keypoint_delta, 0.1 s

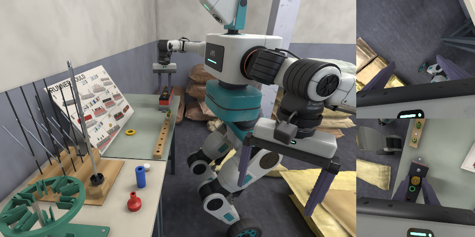R -74 348 1057, 0 100 0, -100 0 -8, 38. L 216 334 301, 0 100 0, -83 0 55, 128. Base. Camera 450, 0 44 90, 100 -1 0

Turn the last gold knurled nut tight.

R500500500493500523507500477 L500500500 B500500500
